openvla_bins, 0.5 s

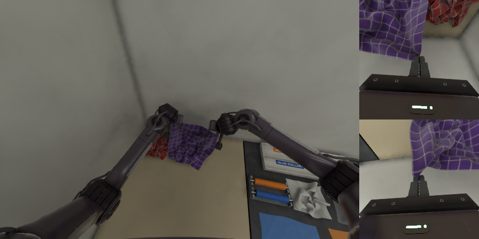R 196 50 774, 7 14 99, -98 -19 9, 2. L -34 9 812, 6 16 99, -97 -21 9, 2. Base. Head 0 49. Camera 1641, 0 -66 -75

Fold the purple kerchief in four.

140 128 69 160 139 147 7 125 111 83 150 135 145 7 128 128 128 128 128
